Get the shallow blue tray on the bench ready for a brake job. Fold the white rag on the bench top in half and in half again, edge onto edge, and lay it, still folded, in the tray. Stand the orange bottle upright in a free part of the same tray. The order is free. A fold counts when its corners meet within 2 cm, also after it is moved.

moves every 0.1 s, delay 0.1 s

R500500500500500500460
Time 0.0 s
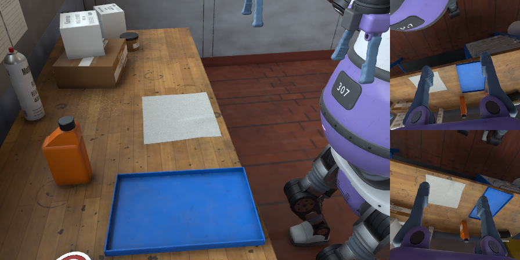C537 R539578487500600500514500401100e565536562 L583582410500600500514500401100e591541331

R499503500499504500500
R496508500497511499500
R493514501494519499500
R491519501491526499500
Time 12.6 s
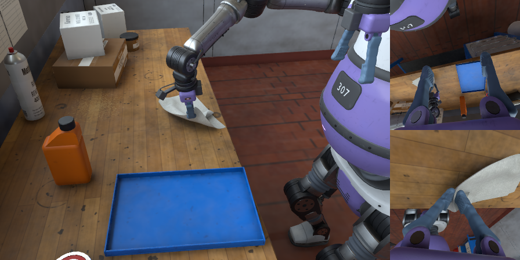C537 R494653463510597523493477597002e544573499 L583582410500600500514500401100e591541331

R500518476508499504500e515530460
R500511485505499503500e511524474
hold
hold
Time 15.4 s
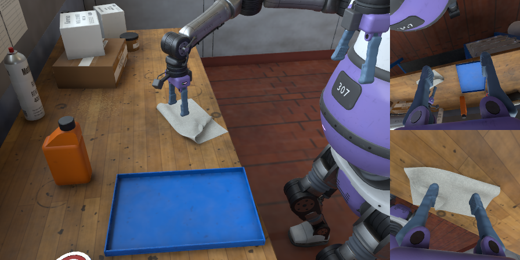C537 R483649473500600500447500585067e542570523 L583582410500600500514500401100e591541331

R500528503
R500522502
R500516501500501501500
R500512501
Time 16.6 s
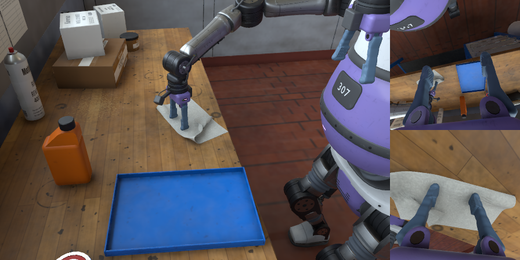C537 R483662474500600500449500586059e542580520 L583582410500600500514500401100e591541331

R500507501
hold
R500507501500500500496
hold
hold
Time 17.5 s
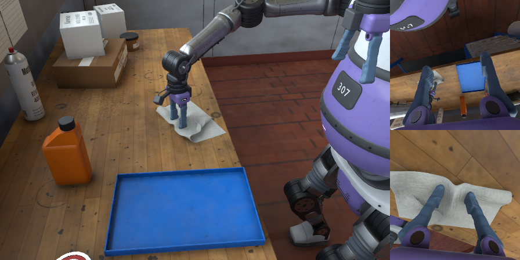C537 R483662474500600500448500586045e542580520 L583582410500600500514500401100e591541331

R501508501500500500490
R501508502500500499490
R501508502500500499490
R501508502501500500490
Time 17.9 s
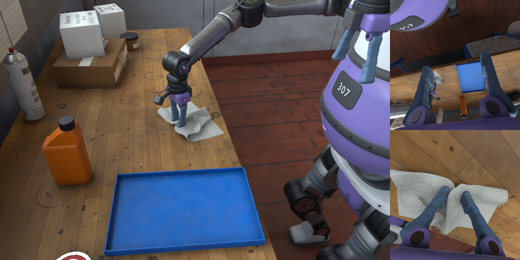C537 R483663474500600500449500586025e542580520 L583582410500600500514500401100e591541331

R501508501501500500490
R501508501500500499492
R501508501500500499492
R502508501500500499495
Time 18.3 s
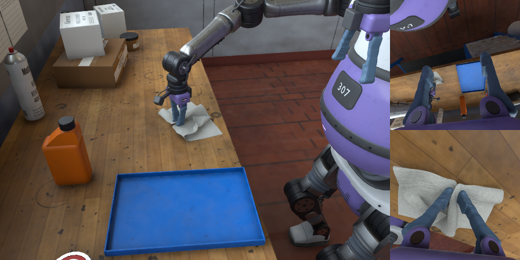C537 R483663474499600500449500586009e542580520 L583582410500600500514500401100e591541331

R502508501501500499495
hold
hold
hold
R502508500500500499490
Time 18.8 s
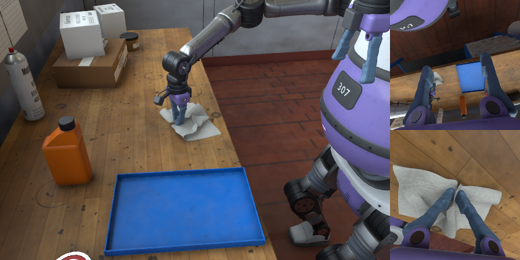C537 R483663474499600500449499586004e542580520 L583582410500600500514500401100e591541331

hold
hold
hold
R502496501498499503500
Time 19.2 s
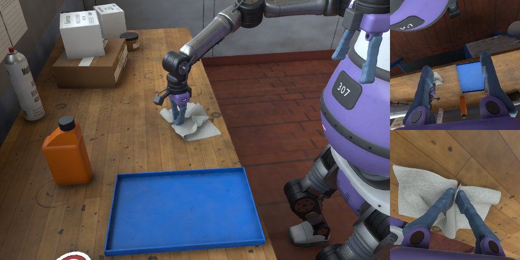C537 R483663474499600500449500586003e542580520 L583582410500600500514500401100e591541331

R503483501495499508500
R503466502491500513500e504466543 Le500500500
R506454503489500517500
R509452505488500519500
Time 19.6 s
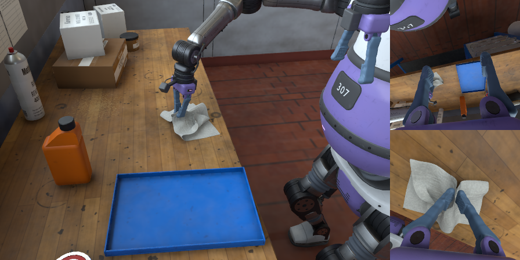C537 R484653475484598490449500586003e543571532 L583582410500600500514500401100e591541331

R510454506488500519500
R512454507489500518500
R514454505490499516500
R511457496491497515500
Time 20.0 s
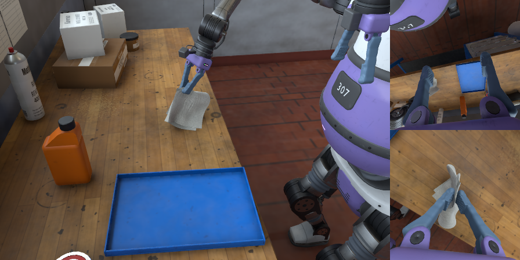C537 R489631478456586474449500586003e551558554 L583582410500600500514500401100e591541331

R505464484493496513500
R497479468498494510500e494494488
R490493456501492506500e483495468
R486498451502491505500e480498459
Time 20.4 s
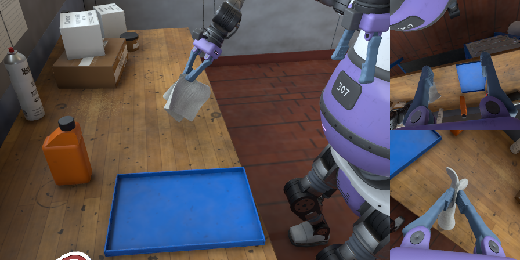C537 R490619468444575464442496582003e555554558 L583582410500600500514500401100e591541331

R486498451503491505500e482500458
R487498452503492505500e485501459
R488499452502492505500e487503458
R487499452502492505500e489505456
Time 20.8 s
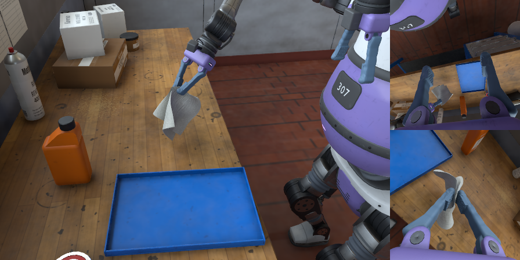C537 R483618446444573460433489573003e547554540 L583582410500600500514500401100e591541331

R486499452502492504500e492506456
R487498452502491504500
R487498452503491505500
R487499452503492505500
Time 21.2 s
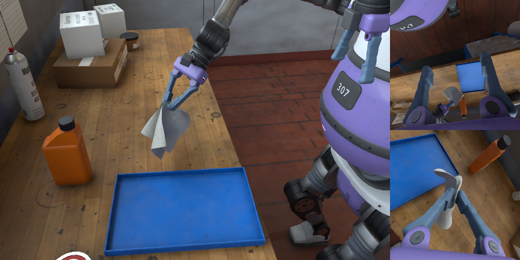C537 R477617422446571455424481562003e543558515 L583582410500600500514500401100e591541331

R487499453502492505500
R490499463501493504500
R493500476501496503500
R496500489500498502500
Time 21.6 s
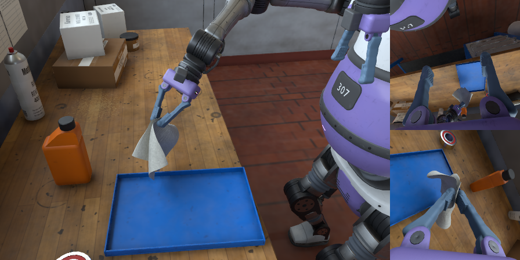C537 R472616405446569452420475554003e544564499 L583582410500600500514500401100e591541331

hold
R500500500
hold
hold
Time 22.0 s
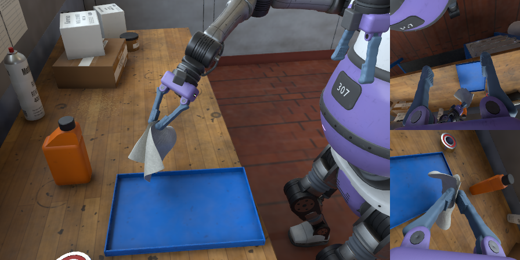C537 R472616404446568451419475553003e544564498 L583582410500600500514500401100e591541331

hold
hold
hold
hold
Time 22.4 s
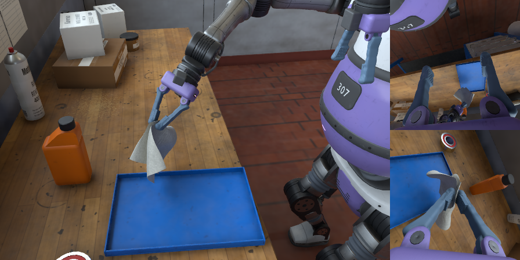C537 R472616404446568451419475553003e544564498 L583582410500600500514500401100e591541331

hold
hold
hold
hold
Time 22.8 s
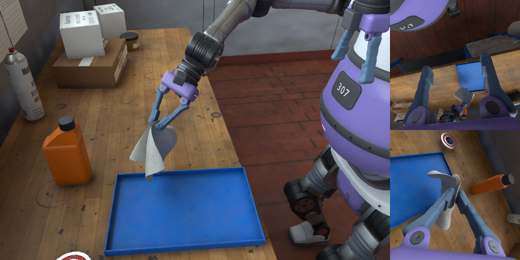C537 R472616404446568451419475553003e544564498 L583582410500600500514500401100e591541331

hold
hold
hold
hold
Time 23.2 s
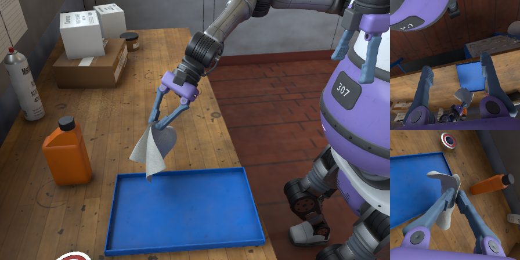C537 R472616404446568451419475553003e544564498 L583582410500600500514500401100e591541331

hold
hold
hold
hold
hold
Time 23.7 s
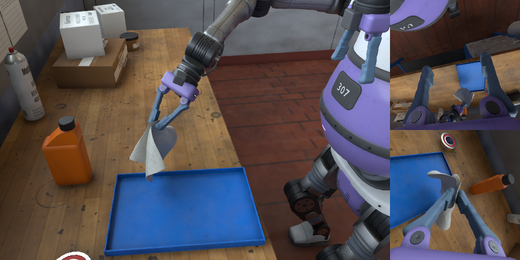C537 R472616404446568451419475553003e544564498 L583582410500600500514500401100e591541331

hold
R503505494501500501500
R507511488502500502500
R512518481502500503500
R516521478502500504500
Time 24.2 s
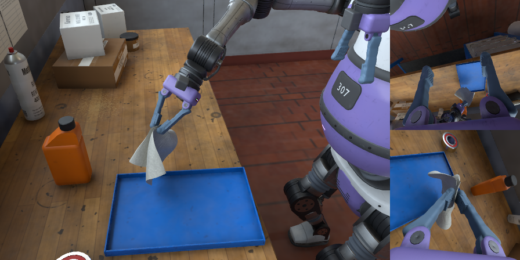C537 R474619402445568452420473553003e545565496 L583582410500600500514500401100e591541331

R520521478502500504500
R522519479502500503500
R524519480502500503500
R525520481502500503500e508504482
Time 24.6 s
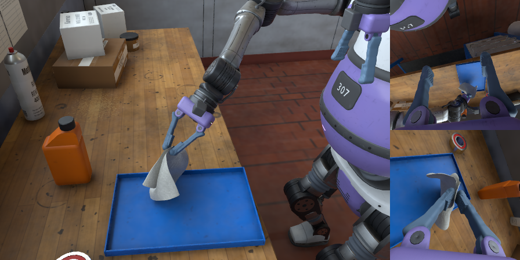C537 R483629391441567454421467552003e548569485 L583582410500600500514500401100e591541331

R526521484502500502500e507506483
R526522487502500502500e505515490 Le500501500
R526524488502500502500e505519491
R525524489501500503500e506517490
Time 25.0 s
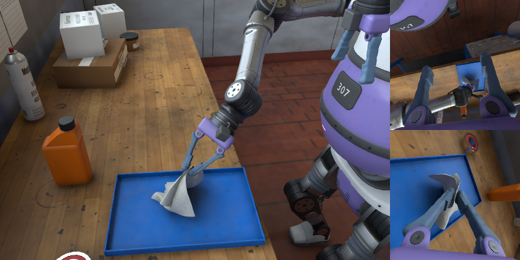C537 R495639384439566456423463551003e551574479 L583582410500600500514500401100e591541331

R525525491502500503500e506522493
R525526491502500503500
R524526491502500503500
R523524491502499503500
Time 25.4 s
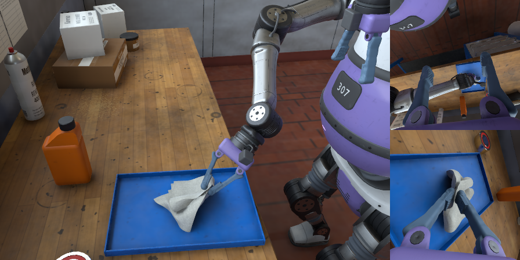C537 R504648380436564458424458550003e553581476 L583582410500600500514500401100e591541331

R519519493502500503500
R513513496502500503500
R507507498
hold
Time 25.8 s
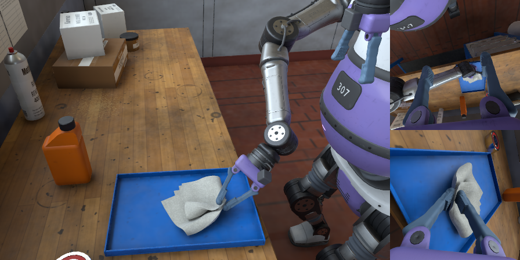C537 R513657377434563459426453549003e557587471 L583582410500600500514500401100e591541331

hold
hold
hold
R499492501499502497500
R498482501498504493500
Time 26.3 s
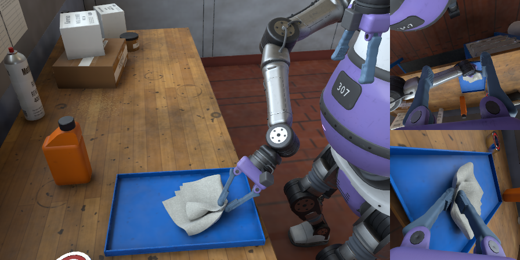C537 R513657377434563459426454549003e557587471 L583582410500600500514500401100e591541331

R496473502497505490500
R497466503496506488500
R496463503496507487500
R494464504496508487500
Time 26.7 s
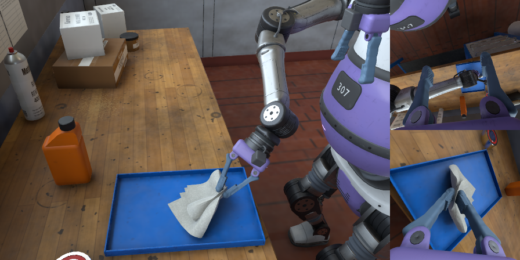C537 R512642378443572462424471559003e553578475 L583582410500600500514500401100e591541331

R490466507496511489500
R487468509496513490500
R484470511496514491500
R482471512496515491500
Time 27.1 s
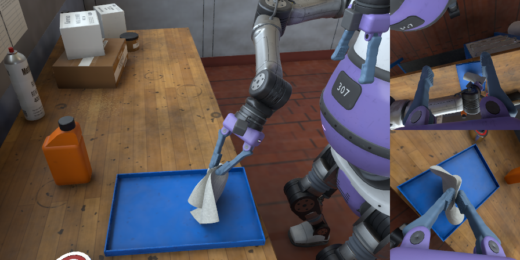C537 R506627382448579467434487574003e551572478 L583582410500600500514500401100e591541331

R482472512496515492500
R482473512497515492500
R486479510498512494500
R491486506498508496500
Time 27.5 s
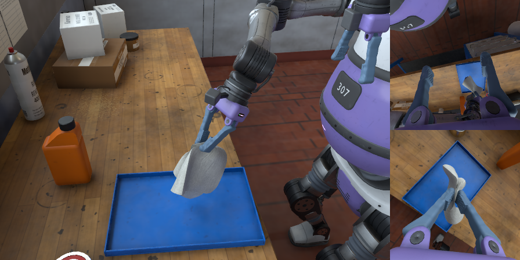C537 R499617387451583473448498586003e551568478 L583582410500600500514500401100e591541331

R495492502
hold
hold
hold
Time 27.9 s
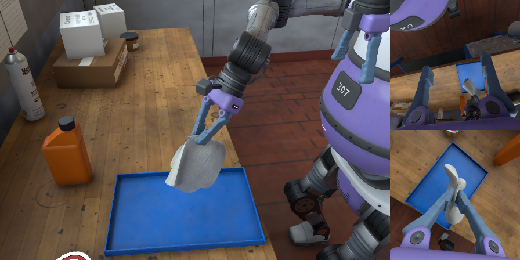C537 R498614388452584474453500588003e552567477 L583582410500600500514500401100e591541331

hold
R500500501500501500500
hold
R500500500
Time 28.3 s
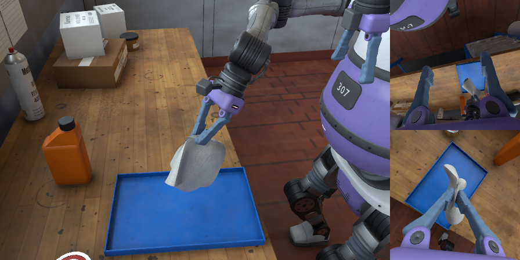C537 R498614388452584475453500588003e552566477 L583582410500600500514500401100e591541331

hold
hold
hold
hold
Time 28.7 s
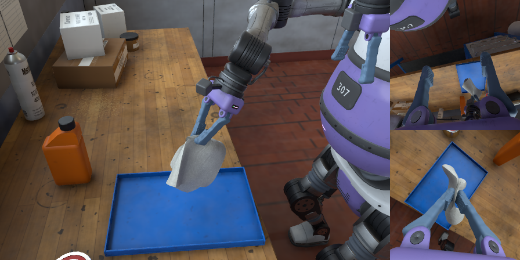C537 R498614388452584475453500588003e552566477 L583582410500600500514500401100e591541331

hold
hold
hold
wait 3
R505488492
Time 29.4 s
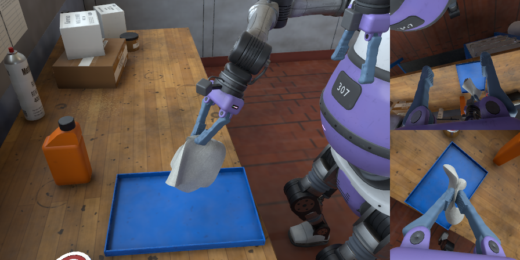C537 R498614388452584475453500588003e552566477 L583582410500600500514500401100e591541331

R507479487
R497488505
R488501523
R496499507
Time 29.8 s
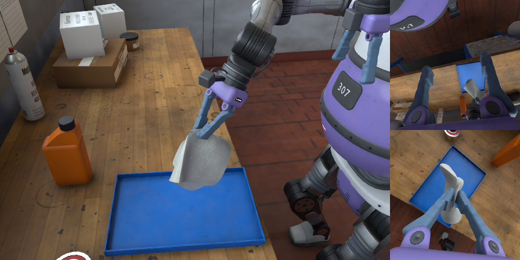C537 R497609390451584475453500588003e551564479 L583582410500600500514500401100e591541331

R510492482
R505500493
R491512517 L501500499
R494504507
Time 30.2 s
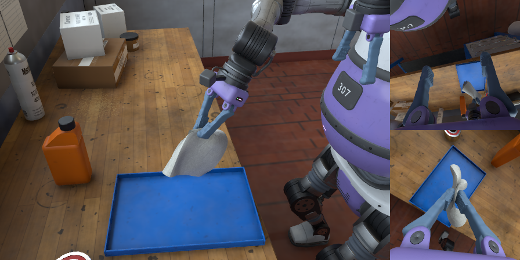C537 R497610390451584475453499588003e551564479 L583582409500600500514500401100e591541331

R509490483 L499500501
R506494491
R493507515
R490507515
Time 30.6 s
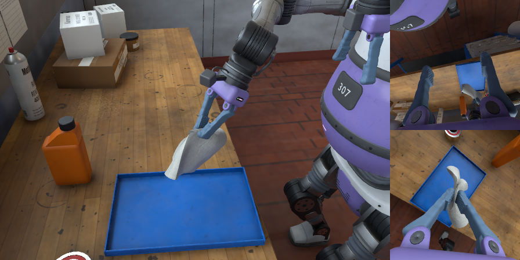C537 R499609387451584475453499588003e553563476 L584582409500600501514501401100e591541331

R500500498
R506496490
hold
hold
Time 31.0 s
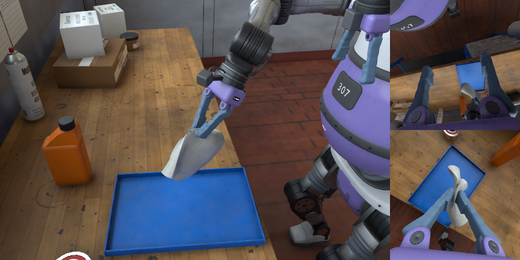C537 R498609387452584475453499588003e552564477 L583582409500600500514500401100e591541331

R499501502
hold
hold
hold
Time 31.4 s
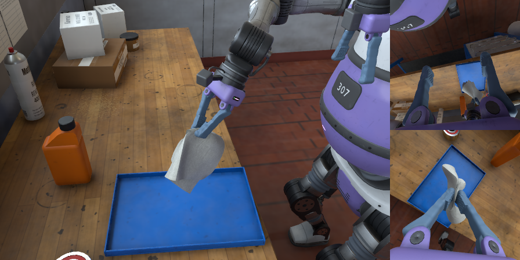C537 R498609388452584475453500588003e552564477 L583582410500600500514500401100e591541331

hold
hold
hold
hold
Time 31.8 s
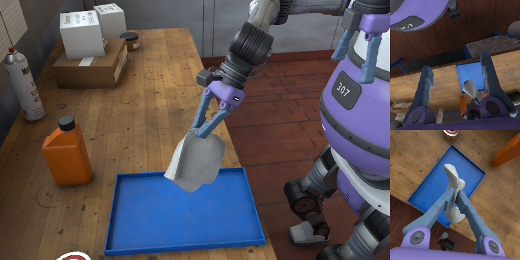C537 R498609388452584475453500588003e552564477 L583582410500600500514500401100e591541331

hold
hold
hold
hold
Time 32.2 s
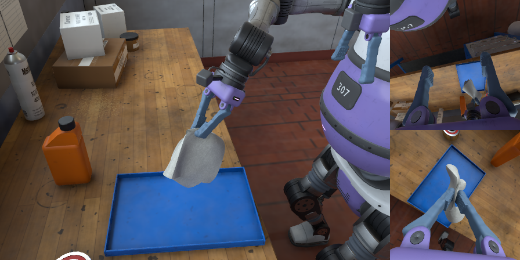C537 R498609388452584475453500588003e552564477 L583582410500600500514500401100e591541331

hold
hold
hold
hold
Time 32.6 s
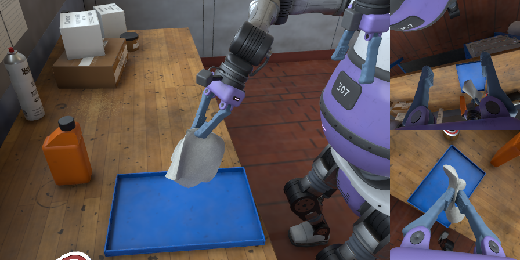C537 R498609388452584475453500588003e552564477 L583582410500600500514500401100e591541331

hold
hold
hold
hold
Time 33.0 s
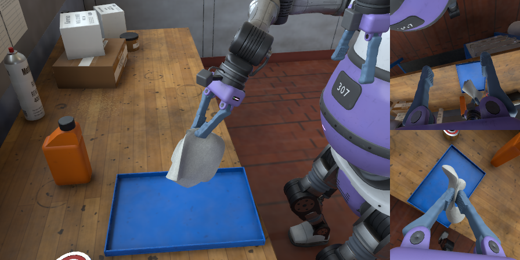C537 R498609388452584475453500588003e552564477 L583582410500600500514500401100e591541331

hold
hold
hold
hold
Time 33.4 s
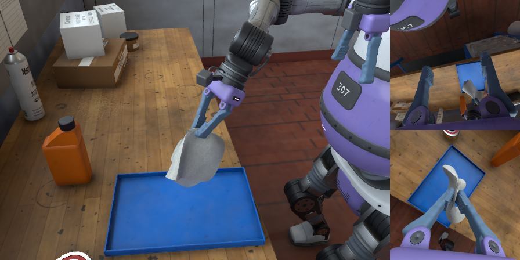C537 R498609388452584475453500588003e552564477 L583582410500600500514500401100e591541331

hold
hold
R503500509499498500500
R507500519498496501500
R510500529496495502500
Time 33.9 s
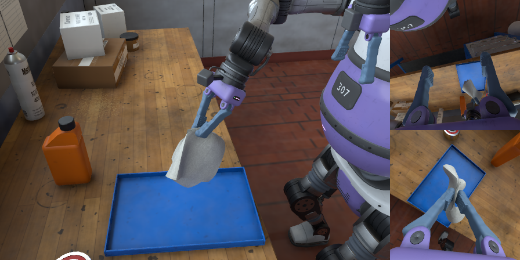C537 R499609391452583473451500587003e548563485 L583582409500600500514500401100e591541331

R513500535496494502500
R515501537496494501500
R515501537496494501500e491498552
R515501538496493502500e495498553
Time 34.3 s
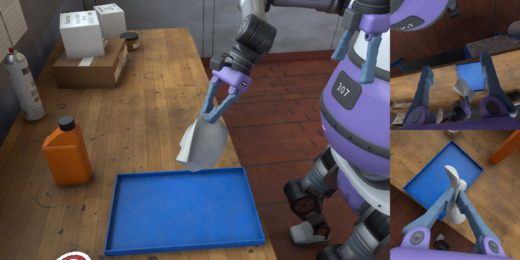C537 R504609404452580464445503583003e543563503 L583582410500600500514500401100e591541331

R515501538495493502500
R515501538495493501500
R514500536496493501500
R511501528497495501500
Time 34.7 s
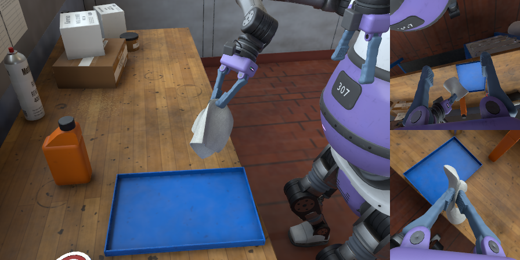C537 R512610423454575452435508576003e543564531 L583582410500600500514500401100e591541331

R507502520498497501500
R501507514499498500500
R496514511499499499500
R492522513498500498500e504510515
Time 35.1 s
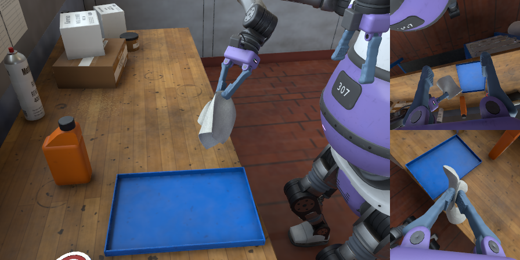C537 R514612431455573448432510572003e545567540 L583582410500600500514500401100e591541331

R489526517497500498500 Le501499500
R487526519497500498500
R485525520497500497500
R482523521497500497500
